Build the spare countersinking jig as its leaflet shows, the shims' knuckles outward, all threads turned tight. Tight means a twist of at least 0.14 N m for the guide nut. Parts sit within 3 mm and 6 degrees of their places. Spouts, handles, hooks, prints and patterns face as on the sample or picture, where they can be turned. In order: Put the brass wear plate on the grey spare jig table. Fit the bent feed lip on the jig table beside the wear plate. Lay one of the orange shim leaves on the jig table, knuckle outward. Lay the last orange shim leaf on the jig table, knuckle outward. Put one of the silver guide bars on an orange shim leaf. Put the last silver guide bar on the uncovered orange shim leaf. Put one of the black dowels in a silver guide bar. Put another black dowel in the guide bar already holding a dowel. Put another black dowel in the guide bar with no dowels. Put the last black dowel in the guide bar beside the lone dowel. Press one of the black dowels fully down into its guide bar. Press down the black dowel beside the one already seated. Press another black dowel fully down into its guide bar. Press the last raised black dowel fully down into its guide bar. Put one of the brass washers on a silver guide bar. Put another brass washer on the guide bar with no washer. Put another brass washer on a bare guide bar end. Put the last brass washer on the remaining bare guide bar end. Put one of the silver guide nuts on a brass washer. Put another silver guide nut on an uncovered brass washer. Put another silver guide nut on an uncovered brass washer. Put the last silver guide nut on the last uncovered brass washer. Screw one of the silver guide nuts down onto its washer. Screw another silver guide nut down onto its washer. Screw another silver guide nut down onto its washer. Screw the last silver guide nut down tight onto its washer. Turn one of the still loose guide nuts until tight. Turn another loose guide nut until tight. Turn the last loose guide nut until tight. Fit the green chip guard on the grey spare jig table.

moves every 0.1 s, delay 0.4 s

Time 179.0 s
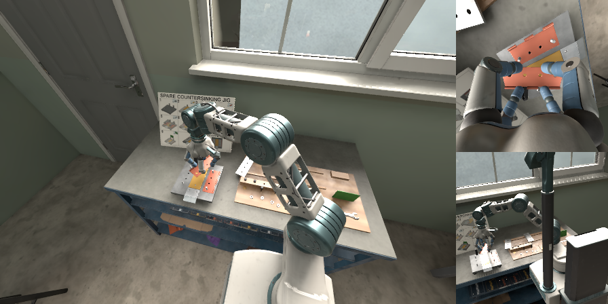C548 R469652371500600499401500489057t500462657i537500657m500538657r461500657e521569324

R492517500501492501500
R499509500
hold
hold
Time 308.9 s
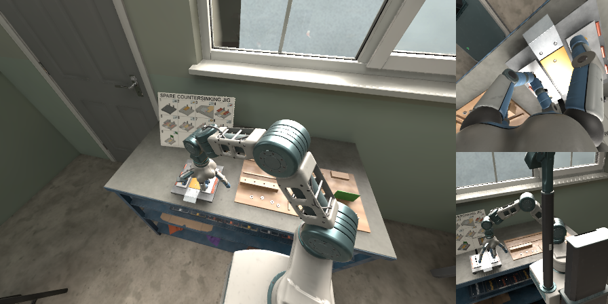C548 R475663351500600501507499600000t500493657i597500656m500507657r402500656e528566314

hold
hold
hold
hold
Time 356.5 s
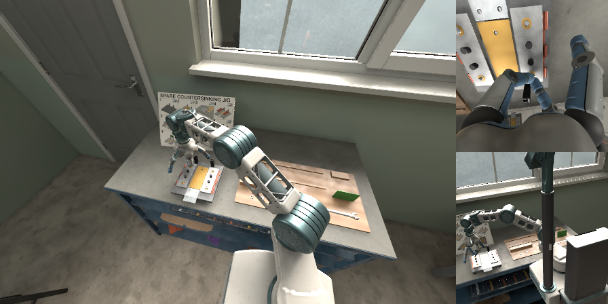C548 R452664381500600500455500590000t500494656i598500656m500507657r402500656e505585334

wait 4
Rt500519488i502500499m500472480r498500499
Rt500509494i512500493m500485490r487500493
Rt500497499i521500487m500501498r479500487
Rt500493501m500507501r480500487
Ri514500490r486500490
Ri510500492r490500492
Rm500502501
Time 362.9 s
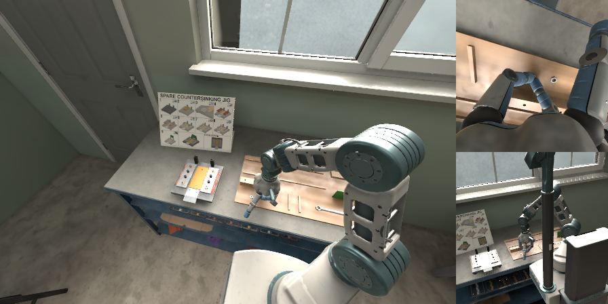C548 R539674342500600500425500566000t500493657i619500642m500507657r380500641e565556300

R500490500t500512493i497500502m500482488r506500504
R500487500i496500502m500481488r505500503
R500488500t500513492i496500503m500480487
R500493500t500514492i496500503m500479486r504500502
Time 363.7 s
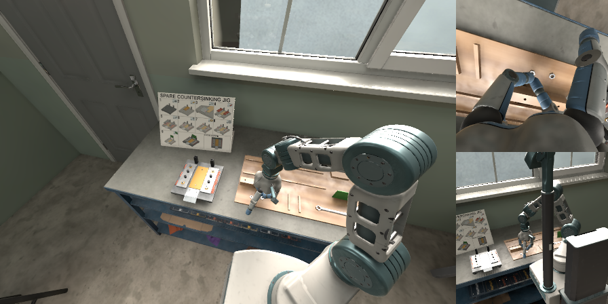C548 R539669342500600500425500566000t500493656i608500650m500507657r392500650e567554297

Rt500504497i492500504m500493495
Rt500500499m500499498r508500504
Rt500500499i499500500r499500500
Ri506500497r493500497
Ri509500495m500498499r490500495
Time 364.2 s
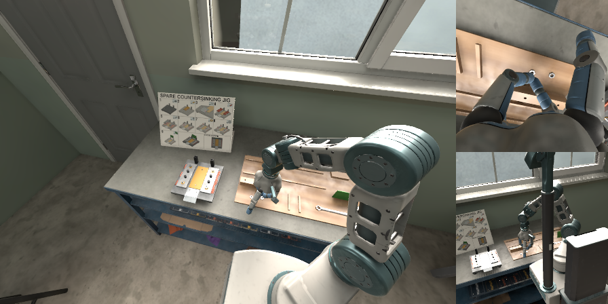C548 R539668342500600500425500566000t500493656i604500653m500507657r398500653e567554297

Rt500501500i508500496r492500495
Rt500499500i509500495m500500499r491500494
Rt500495501i513500491m500504501r488500491
Rt500493501i513500490m500507501r486500490
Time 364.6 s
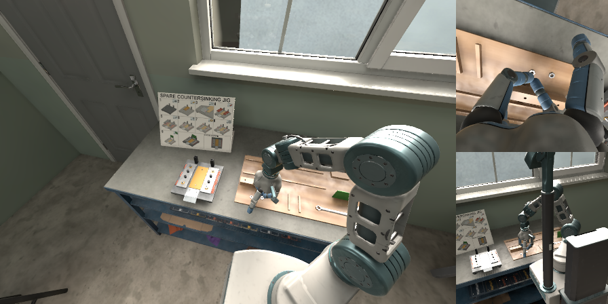C548 R539668342500600500425500566000t500492656i601500654m500508656r399500655e567554297

Ri508500493r488500491
Ri506500494m500504501r492500493
Rt500499500i505500496
Rt500501500m500499500
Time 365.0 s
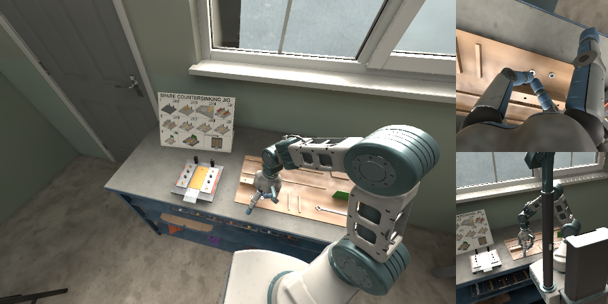C548 R539668342500600500425500566002t500489657i615500646m500510656r386500646e567554297

Rm500499500
hold
Rt500501500m500499500
hold
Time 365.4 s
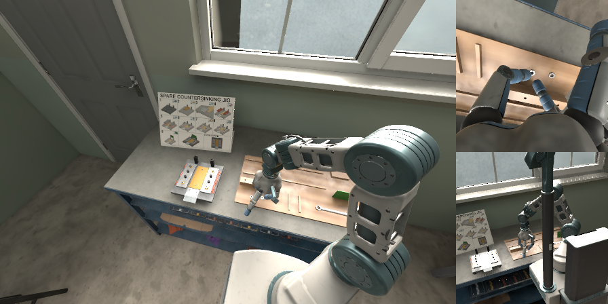C548 R539668342500600500425500566011t500485657i622500640m500515657r377500639e567554297

R500506500
R500513500
R500514500
R500510500
hold
R500502500
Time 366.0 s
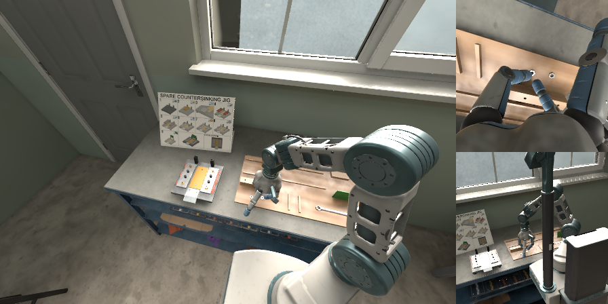C548 R539669342500600500425500566008t500486657i624500638m500514657r376500638e567555298

R500500500
hold
Rt500505500m500495500
hold
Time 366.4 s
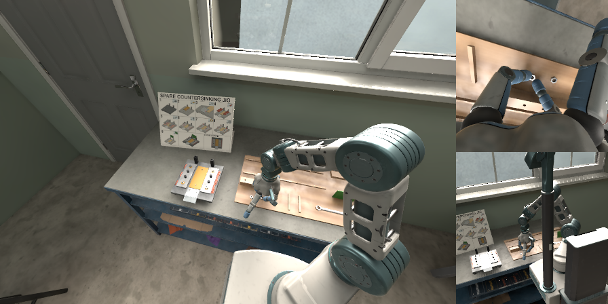C548 R539674342500600500425500566008t500486657i624500638m500514657r376500638e565556300

Rt500505500m500495500
Rt500505500m500495500
Rt500508495i498500501m500488493r501500501
Rt500516490i495500504m500475484r504500504
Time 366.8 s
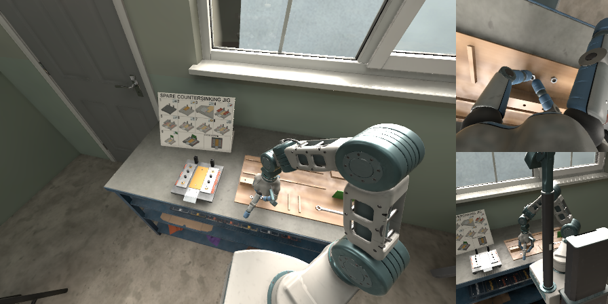C548 R539674342500600500425500566002t500490658i624500638m500511658r376500638e565556300

Rt500523484i493500506m500466474r507500506
Rt500522486i493500505m500468476r507500506
Ri493500505r507500506
Ri493500505r507500505
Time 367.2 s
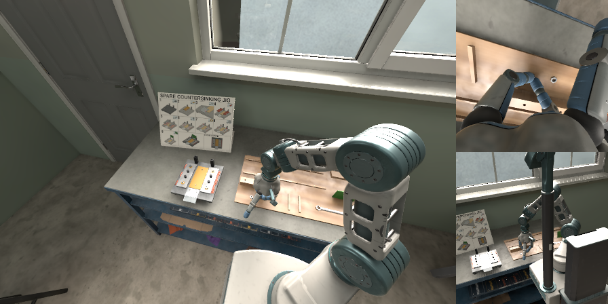C548 R539674342500600500425500566000t500493657i623500639m500508657r376500638e565556300

Ri493500505r507500505
R500499500i493500505r506500504
R499492500i493500505r507500505
R497484502i493500504r507500504
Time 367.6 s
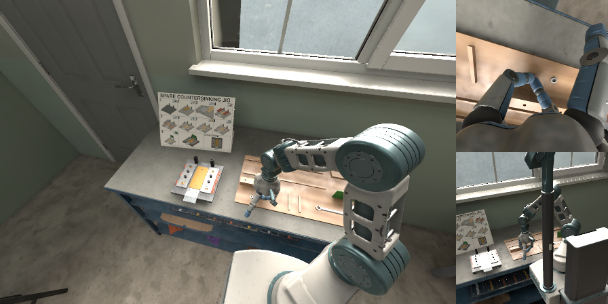C548 R539674342500600500425500566000t500494657i614500645m500507657r385500646e565556300

R487479507i493500504
R476478514i492500504r501500501
R464482520500501500500i493500504r503500502
R456487525r503500502
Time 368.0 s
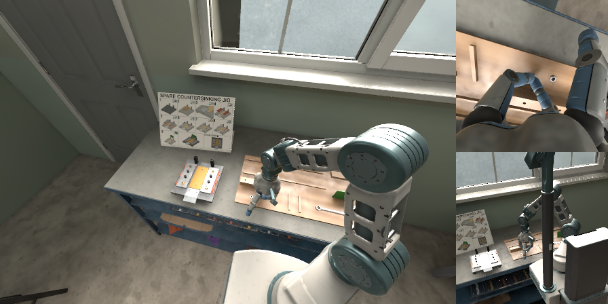C548 R538670343500600500425500566000t500494656i606500651m500507657r393500651e566555299

R452492527r500500499e473514523
R451494527r498500499e470514524
R452495526r499500499e468514525
R451495527r503500501
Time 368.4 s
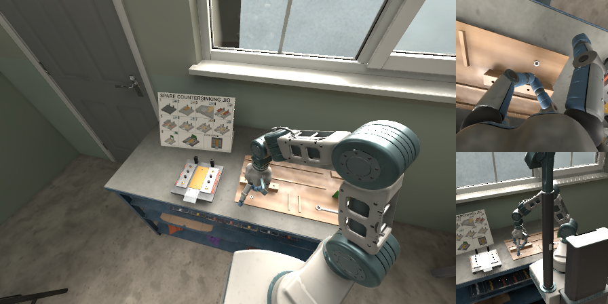C548 R527663349500600500426500567000t500494656i599500655m500507657r396500653e563555301

R451496527r501500500
R453496526r502500501
R457498524r504500502
R464501520
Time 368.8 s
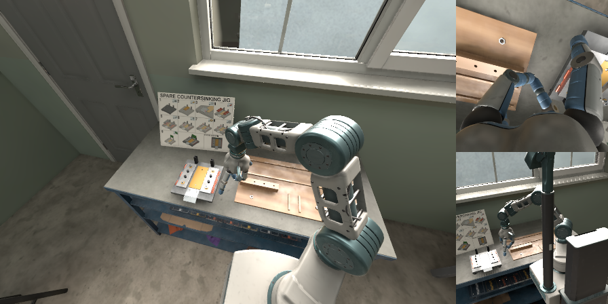C548 R506660360500600499426500567000t500494656i598500656m500507657r395500653e550560311

R475505514
R484508509r502500501
R493506504r502500501
hold
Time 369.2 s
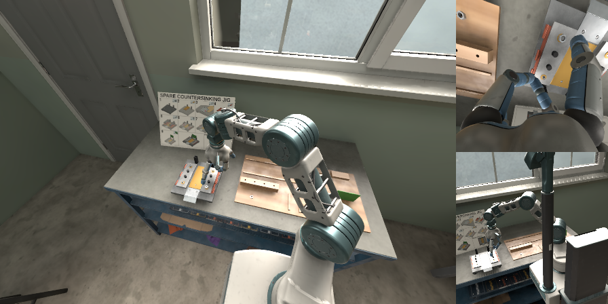C548 R486659372500600499426501567000t500494656i598500656m500507657r400500655e532568323

hold
hold
hold
hold
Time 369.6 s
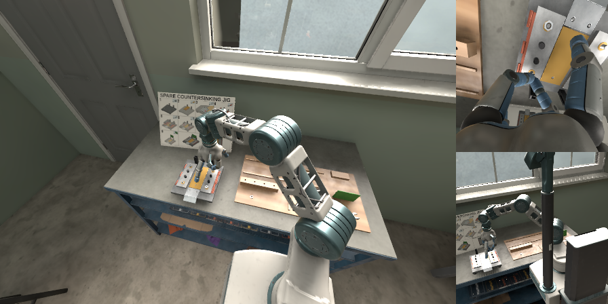C548 R481661374500600500426500567000t500494656i598500656m500507657r402500656e528571326

hold
R500501500
R500503500
R500504500
R500505500
R500506500
R500505500
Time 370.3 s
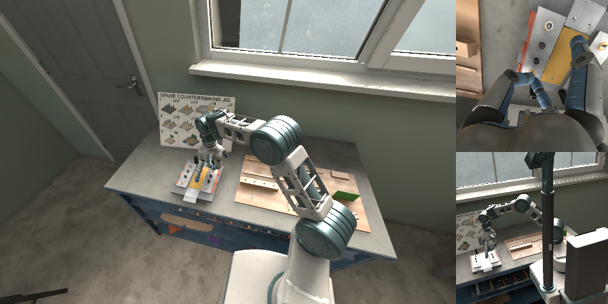C548 R481662374500600500426500567000t500494656i598500656m500507657r402500656e528571326

hold
hold
Rt500520486i501500499m500470477r499500499
Rt500511492i510500494m500481486r490500494
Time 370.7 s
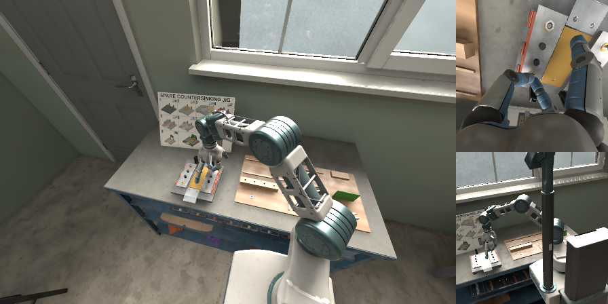C548 R481664374500600500426500567000t500494657i598500656m500507657r402500656e528572326

Rt500499499i519500488m500498497r485500491
Rt500493501i520500488m500506501r480500487
Ri515500490m500507501r482500487
Ri510500492r486500489
Ri507500494
Rr496500497
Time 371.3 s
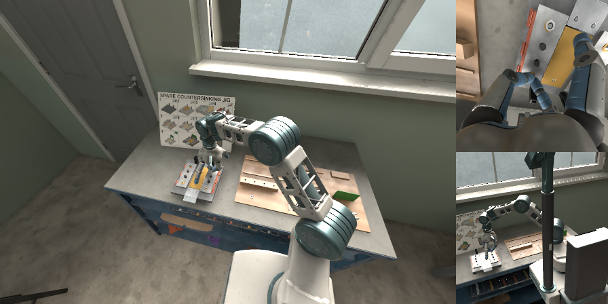C548 R481664374500600500426500567000t500492656i609500649m500507656r393500650e528572326

hold
hold
R502491499
R505483497500498500500
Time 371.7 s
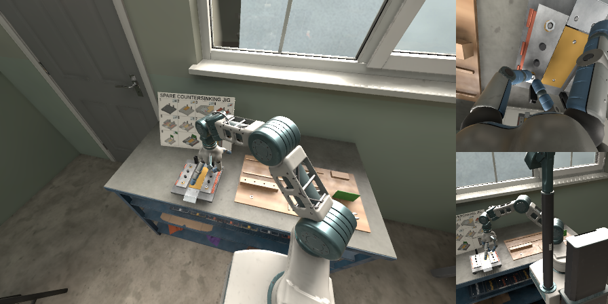C548 R481664374500600500426500567007t500487657i622500640m500514657r377500639e528572326

R516480490500494500500
R527482482500490500500
R537487474500486500500
R543494470500483500500
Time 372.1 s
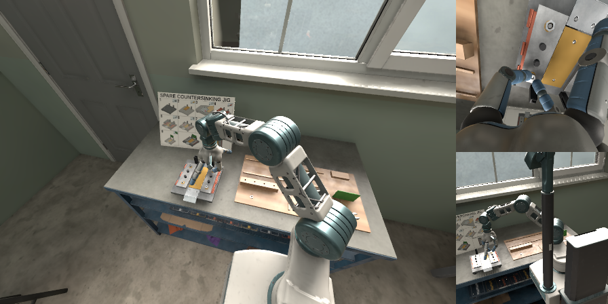C548 R481663374500600500426500567008t500487658i624500638m500514657r376500638e528571326

R545499470499482500500
R544500471499482499500
R543501471499482499500
R543502470500483500500
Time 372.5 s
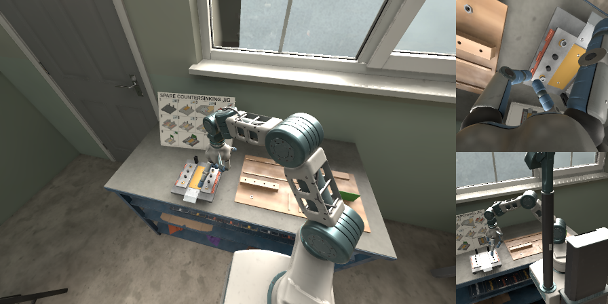C548 R492656367500600501417499556008t500487658i624500638m500514657r376500638e538564318

R541504472500485500500
R535505476499488499500
R524508484499492499500
R515510491499495500500
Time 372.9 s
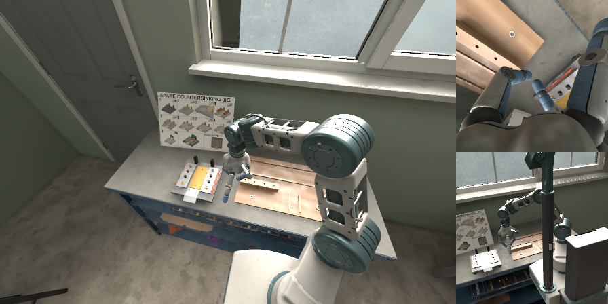C548 R510656355500600501405500532008t500487658i624500638m500514657r376500638e553557307

R507507496
hold
R500500500500500499500
R500500500
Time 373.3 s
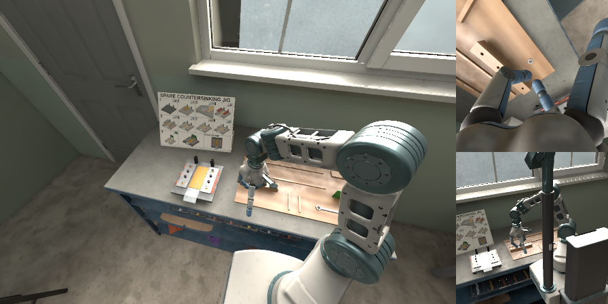C548 R525658345500600501401500514008t500487658i624500638m500514657r376500638e563553298

hold
hold
hold
R500507500
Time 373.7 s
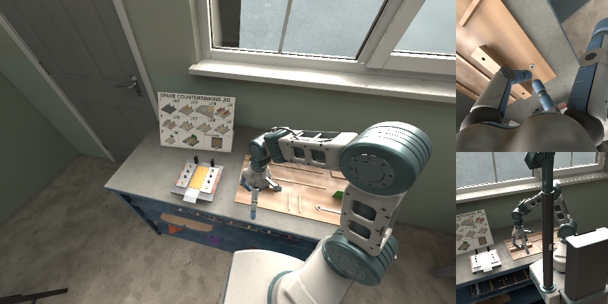C548 R527660344500600500401500512008t500487658i624500638m500514657r376500638e564553297

R500515500
R500521500
R500521500
R500520499
R500517500
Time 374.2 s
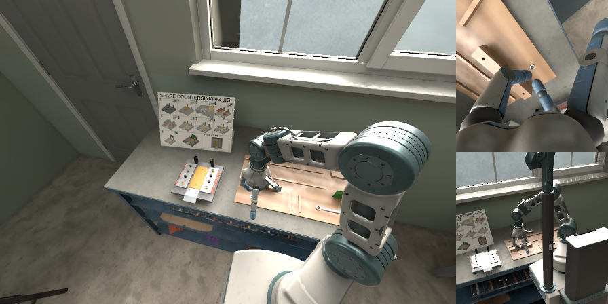C548 R527662344500600500401500512008t500487658i624500638m500514657r376500638e562554299

R500512500
R501508500
R501504500
hold
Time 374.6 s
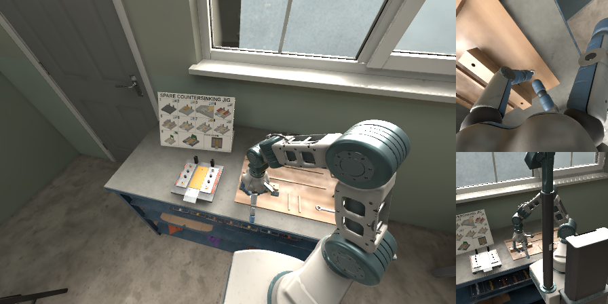C548 R527670343500600500401500512008t500487658i624500638m500514657r376500638e560556302

R500500500
hold
Rt500505500m500495500
hold
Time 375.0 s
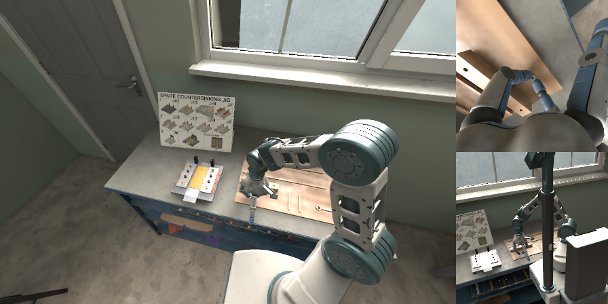C548 R527674343500600500401500512008t500487658i624500638m500514657r376500638e558557304

Rt500505500
Rt500501499m500499499
Rt500507496i499500501m500490495r502500501
Rt500507496i497500503m500489494r503500503
Rt500507496i496500504m500489494r505500504
Rt500507497i496500504m500489494r507500505
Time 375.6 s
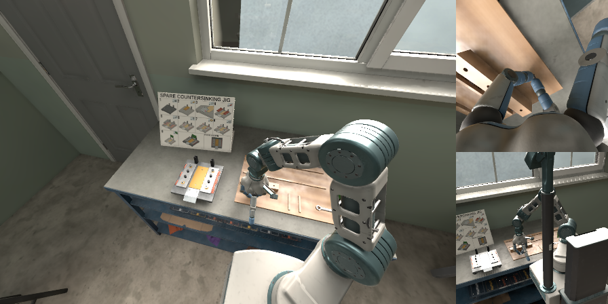C548 R527673343500600500401500512000t500491657i624500638m500510657r376500638e558557304

Rt500508496i496500503m500488493r506500505
Ri497500503m500487493r506500505
Rt500509495i497500502m500486492
Rt500510495i495500504m500485491r506500504
Rt500510494i496500503m500483490r503500502
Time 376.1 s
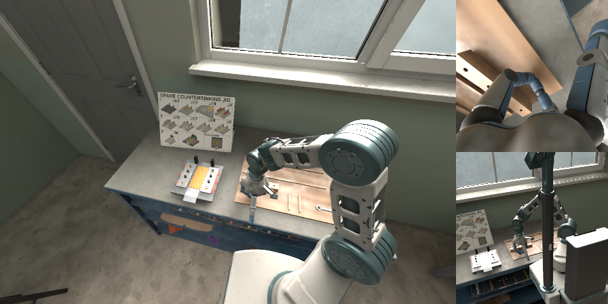C548 R527673343500600500401500512000t500493656i620500641m500508656r381500642e558557304

Rt500511493i495500504m500482489r503500502
Rt500512493i497500502m500481488r504500502
Rt500512492m500480487
Rt500513492m500479486r504500502
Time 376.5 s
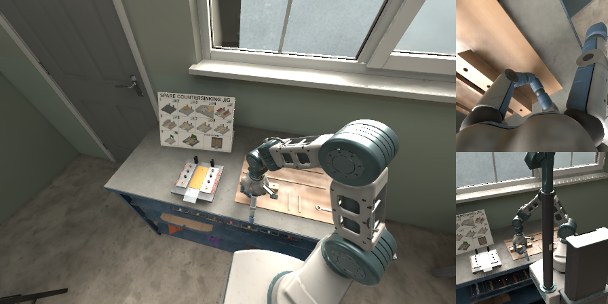C548 R527673343500600500401500512000t500494656i616500645m500508656r388500648e558557304

Rt500514491i498500501m500478485r503500502
Ri496500503m500477485r503500502
Rt500515491i495500503m500476484r503500502
Rt500516490i495500503m500475483r503500502
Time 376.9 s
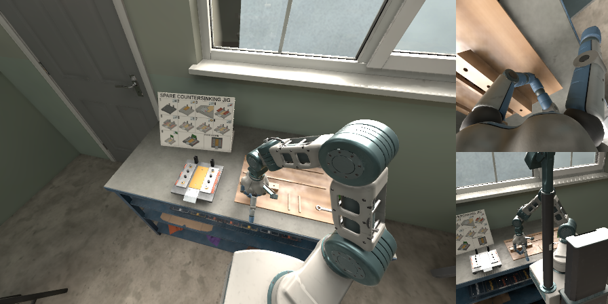C548 R527673343500600500401500512000t500494656i612500648m500507656r391500650e558557304

Rt500517489i498500501m500474482r503500502
Ri497500502m500473481r503500502
Rt500518488i496500502m500472480r503500501
Rm500471479r503500501
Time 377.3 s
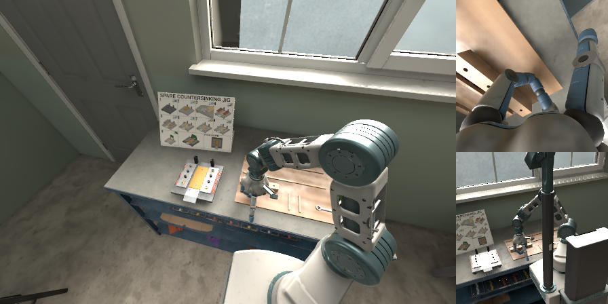C548 R527673343500600500401500512000t500494656i608500651m500507656r395500652e558557304

R500499500t500519487m500470478
R500492500t500520486i497500502m500470477r502500501
R498484500i496500502r502500501
R490477502500499500500r502500501
R480473504i498500500
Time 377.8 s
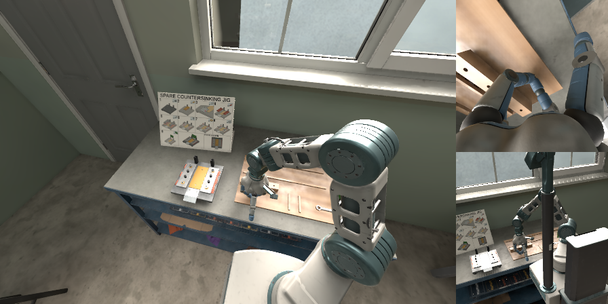C548 R527673343500600500401500512000t500494656i602500654m500507656r400500654e558557304

R467476506500499500500i498500500
R457481508500498500500
R451488509e476510512
R448493510500498500500e471513515
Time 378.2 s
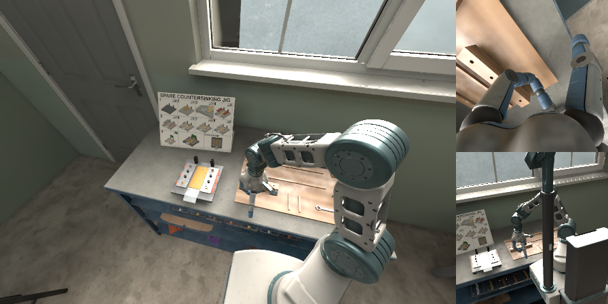C548 R524666344500600500401500511000t500494656i599500655m500507656r401500655e560555301

R448497509500498501500r501500501e468514517
R448498510500498501500
R448500510500498500500
R448500509500497500500
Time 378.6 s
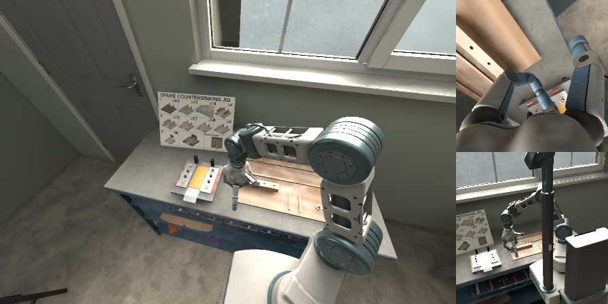C548 R506658347500600500400500509000t500494656i597500655m500507656r402500655e553556304

R448500509
R449499510501498501500
R449499510501498501500
R450500509500498501500
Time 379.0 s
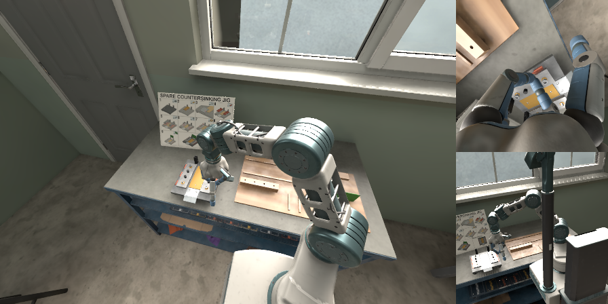C548 R484658351501600499400501506000t500494656i597500655m500507656r403500656e538562311

R455503508
R463505507501499500500
R475507504501499500500
R485509502
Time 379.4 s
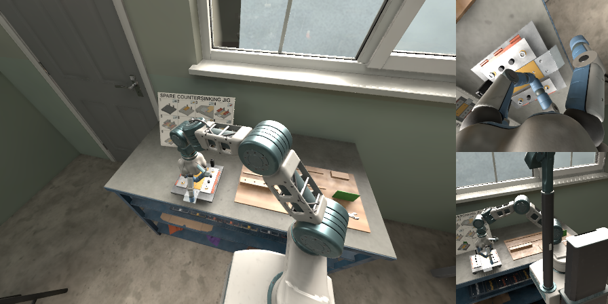C548 R462658355500600499400500503000t500494656i597500655m500507656r403500656e521569318

R494506501
R498502501
hold
hold
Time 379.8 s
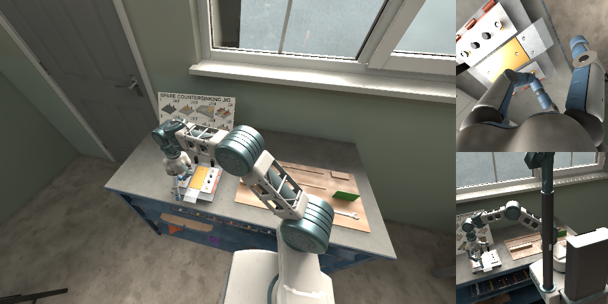C548 R448660358501600499400501502000t500494656i597500655m500507656r403500656e507575321

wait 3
R500501500
R501502500
R501504500
R501505500
R500506500
